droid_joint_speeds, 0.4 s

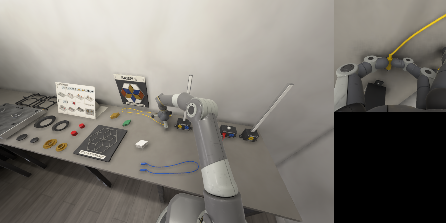R joints -15 55 25 71 -48 70 3, 667 320 4, 5 -5 -100, 92 39 2, 3, tips 0 -16 156, 30 117 163, 0 11 159, -30 115 164. Torso joints 755. Base. Camera 22 173 751, 73 14 -66, 19 -98 0

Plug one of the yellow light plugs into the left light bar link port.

[0.00, 0.00, 0.00, 0.00, 0.00, 0.01, -0.01, 1.00, 0.000, 0.003, 0.000, 0.000, -0.006, 0.004, 0.000, 0.000, 0.000, 0.000, -0.007, 0.004, 0.000, 0.000, 0.000, 0.000]
